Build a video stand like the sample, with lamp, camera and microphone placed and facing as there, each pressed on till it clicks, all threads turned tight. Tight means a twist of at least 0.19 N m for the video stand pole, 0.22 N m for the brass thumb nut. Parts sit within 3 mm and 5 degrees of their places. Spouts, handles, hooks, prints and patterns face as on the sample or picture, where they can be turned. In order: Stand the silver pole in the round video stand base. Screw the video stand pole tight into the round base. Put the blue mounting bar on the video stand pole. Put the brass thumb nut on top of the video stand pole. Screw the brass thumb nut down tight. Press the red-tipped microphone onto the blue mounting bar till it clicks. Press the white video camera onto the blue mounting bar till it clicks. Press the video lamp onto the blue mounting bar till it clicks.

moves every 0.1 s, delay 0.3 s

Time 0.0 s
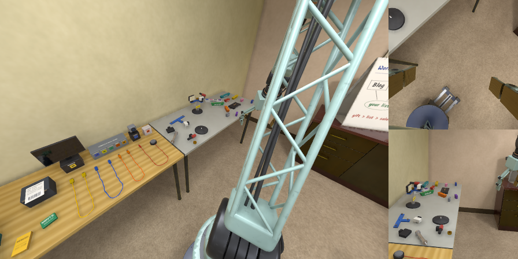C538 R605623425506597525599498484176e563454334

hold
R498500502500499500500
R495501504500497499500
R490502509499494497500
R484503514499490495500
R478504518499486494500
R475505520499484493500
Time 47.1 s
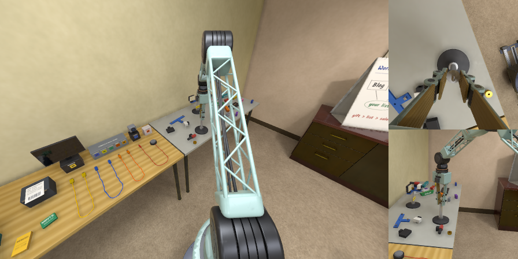C538 R520660509500600500513500401032e525513409

R501500500500540500500
R500500499500539500500
R500500499500539500500
R500500499500540500500
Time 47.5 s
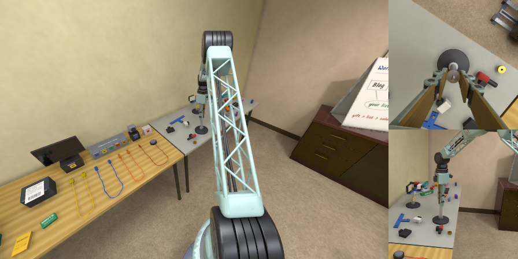C538 R520660509500600500455500411032e525513409

R500500499500540500500
R500500499500540500500
R500500499500540500500
R500500499500539500500
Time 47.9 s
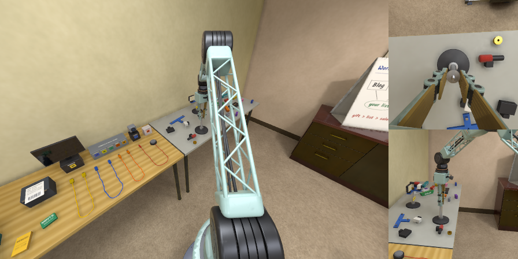C538 R520660509500600500412500452032e525513409

R500500499500539500500
R500500499500540500500
R500500499500540500500
R500500499500539500500
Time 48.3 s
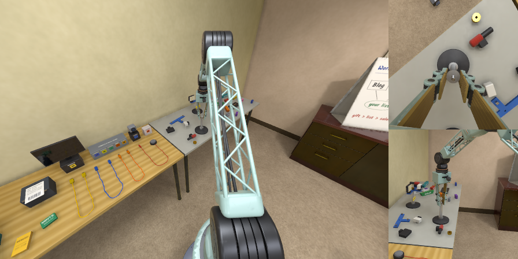C538 R520660509500600500401500511032e525513409

R500500499500540500500
R500500499500540500500
R500500499500540500500
R500500500500539500500
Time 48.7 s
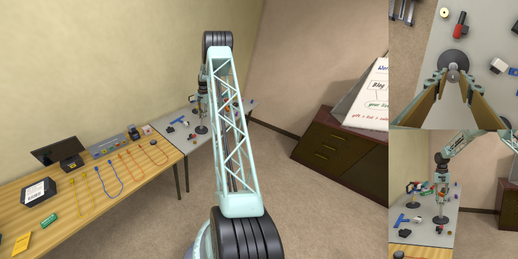C538 R520660509500600500425500566032e525513409

R500500500500539500500
R499500500500540500500
R499500500500540500500
R500500500500540500500
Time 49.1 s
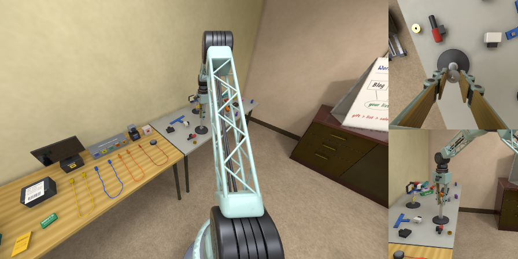C538 R520660509500600500475500597032e525513409

R500500500500540500500
R500500500500539500500
R500500500500539500500
R500500500500540500500
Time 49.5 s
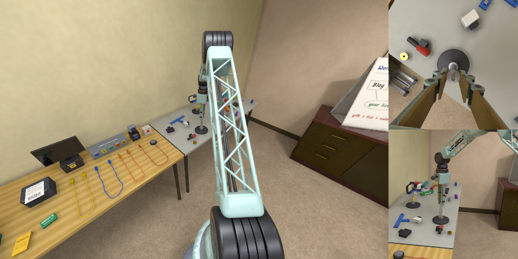C538 R520660509500600500535500594032e525513409

R500500500500540500500
R500500500500538500500
R500500500500524500500
hold
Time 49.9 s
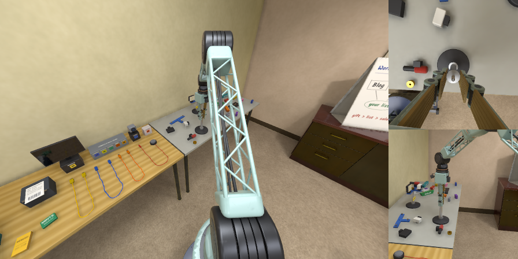C538 R520660509500600500582500557032e525513409

R500500500500501500500
hold
R500500500500500500514
hold
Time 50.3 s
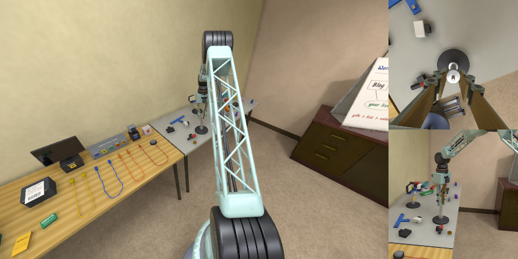C538 R520660509500600500597500523032e525513409

hold
hold
hold
hold
R500500500500498500500
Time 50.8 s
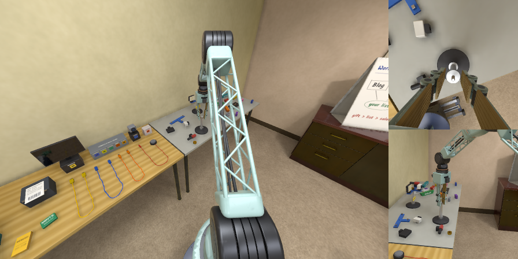C538 R520660509500600500597500523046e525513409

R500500500500485500500
R500500500500469500500
R500500500500462500500
R500500500500460500500
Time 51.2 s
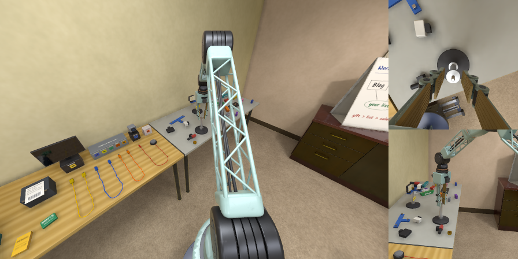C538 R520660509500600500596500527046e525513409

R500500500500460500500
R500501500500460500500
R500501500500460500500
R500500500500461500500
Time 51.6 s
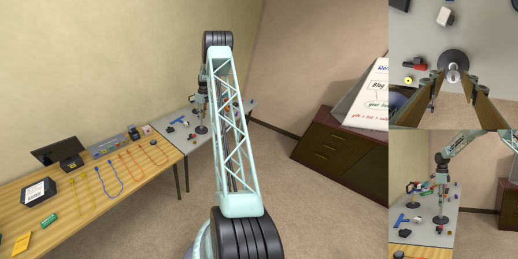C538 R520660509500600500566500575046e525513409

R500499500500461500500
R500500500500460500500
R500500500500460500500
R500500500500461500500
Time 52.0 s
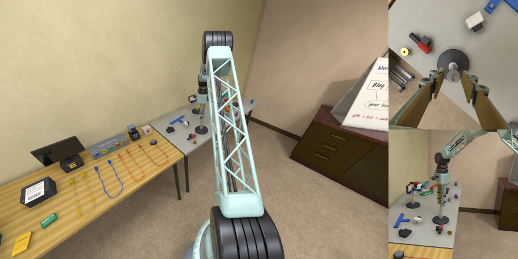C538 R520660509500600500512500599046e525513409

R500500500500461500500
R500500500500461500500
R500500500500460500500
R500500500500460500500
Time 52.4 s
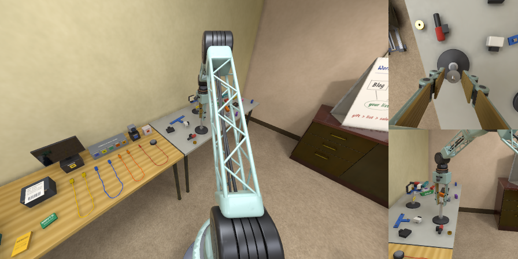C538 R520660509500600500453500588046e525513409

R500500500500460500500
R500500500500461500500
R500500500500461500500
R500500500500460500500
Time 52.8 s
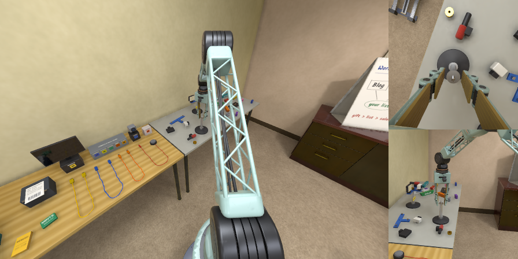C538 R520660509500600500411500545046e525513409

R500500500500460500500
R500500500500461500500
R500500500500461500500
R500500500500460500500
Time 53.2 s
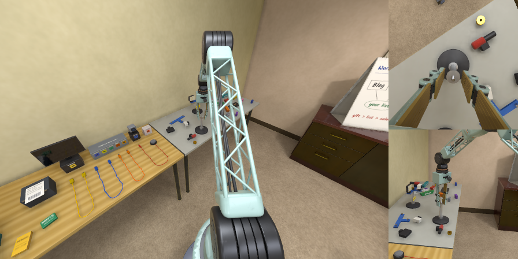C538 R520660509500600500401500486046e525513409

R500500500500460500500
R500501500500460500500
R500500500500461500500
R500500500500461500500
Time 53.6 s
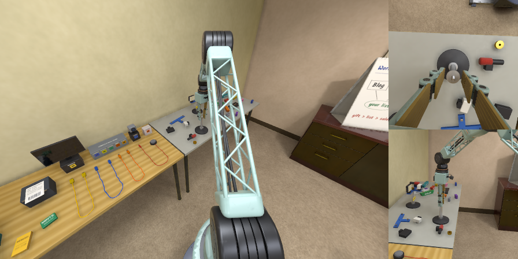C538 R520660509500600500426500433046e525513409

R500500500500461500500
R500500500500460500500
R500500500500460500500
R500500500500460500500
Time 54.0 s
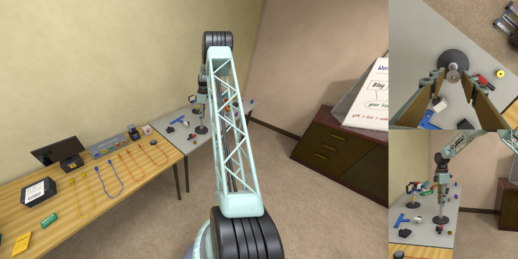C538 R520660509500600500477500403046e525513409

R500500500500461500500
R500500500500461500500
R500500500500460500500
R500500500500460501500
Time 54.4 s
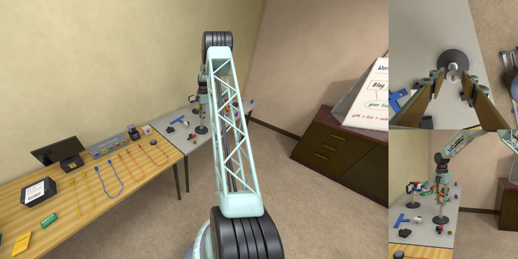C538 R520660509500600500537500407046e525513409

R500500500500461501500
R500500500500461500500
R500500500500462500500
R500500500500475500500
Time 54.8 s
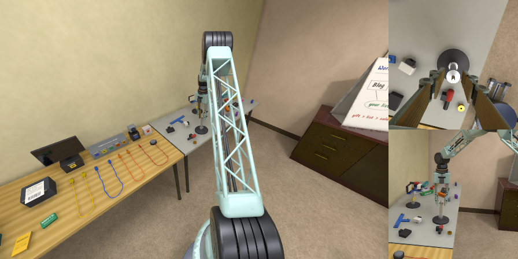C538 R520660509500600500584500445046e525513409

hold
hold
R500500500500501500460
R500500500500500500460
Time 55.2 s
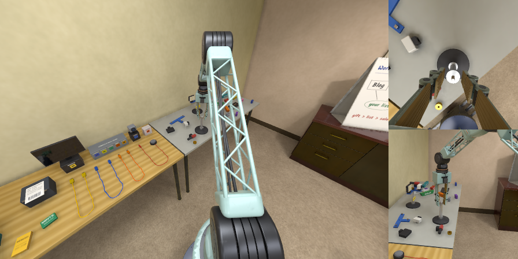C538 R520660509500600500599500486046e525513409

R500500500500500500460
R500500500500500500460
hold
hold
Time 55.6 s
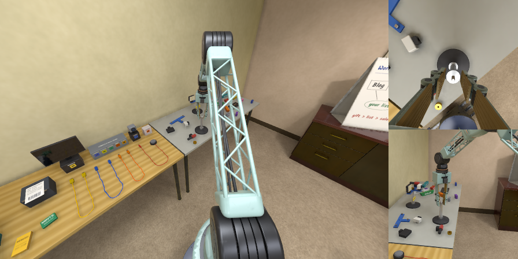C538 R520660509500600500599500487034e525513409

R500500500500502500500
R500500500500515500500
R500500500500531500500
R500500500500539500500
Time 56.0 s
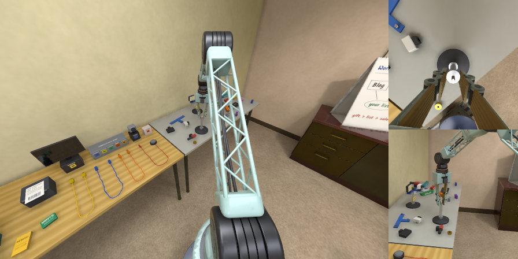C538 R520660509500600500599500486032e525513409

R500500500500540500500
R500500500500540500500
R500500500500540500500
R500500500500539500500
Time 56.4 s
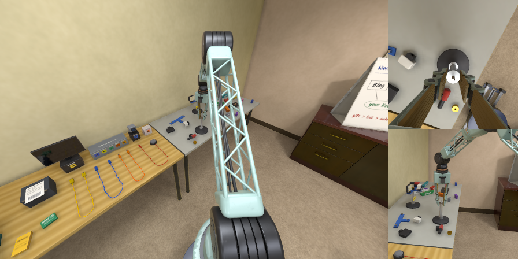C538 R520660509500600500587500450032e525513409

R500500500500539500500
R500500500500540500500
R500500500500540500500
R500500500500539500500
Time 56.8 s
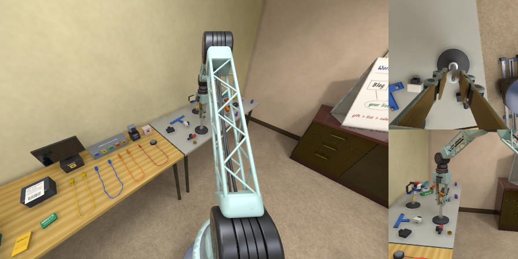C538 R520660509500600500536500407032e525513409

R500500500500539500500
R500500500500540500500
R500500500500540500500
R500500500500540500500
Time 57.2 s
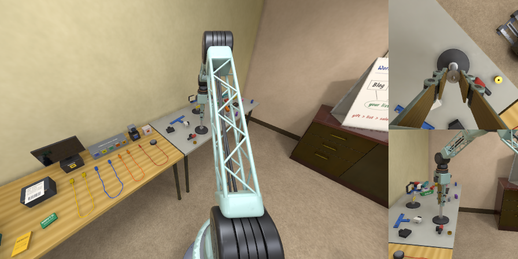C538 R520660509500600500476500403032e525513409

R500500499500540500500
R500500499500540500500
R500500500499539500500
R500500500499540500500
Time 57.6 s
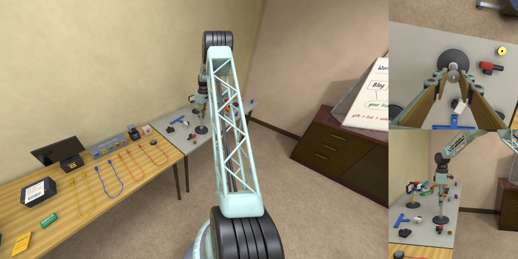C538 R520660509500600500425500434032e525513409

R500500499500540500500
R500500499500539500500
R500500500499539500500
R500500499500540500500
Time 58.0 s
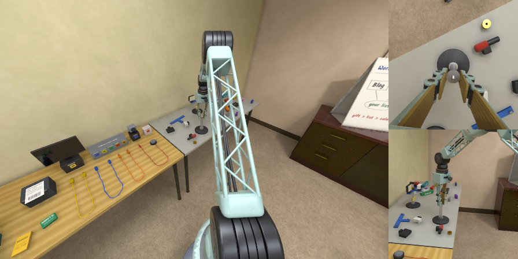C538 R520660509500600500401500489032e525513409

R500500499500540500500
R500500500499540500500
R500500500499539500500
R500500499500540500500
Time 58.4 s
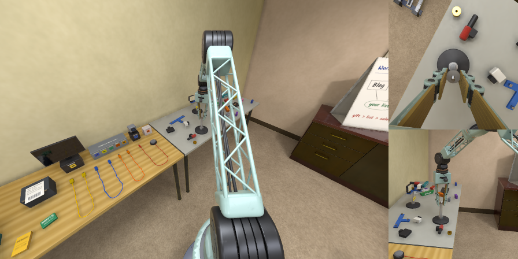C538 R520660509500600501412500547032e525513409

R500500500500540500500
R500500500500539500500
R500500500500540500500
R500500500500540500500
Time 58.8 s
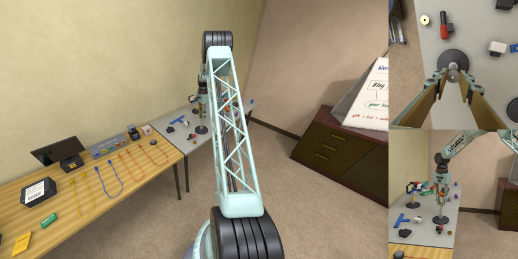C538 R520660509500600500455500589032e525513409

R500500500500539500500
R500500500500540500500
R500500500500540500500
R500500500500539500500
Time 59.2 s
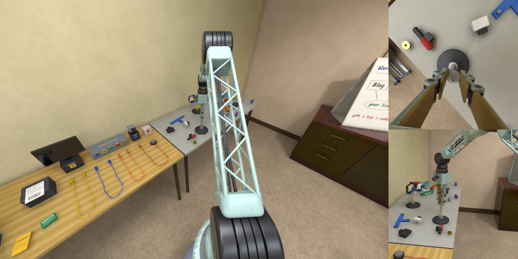C538 R520660509500600500513500599032e525513409

R500500500500539500500
R500500500500540500500
R500500500500540500500
R500500500500538500500
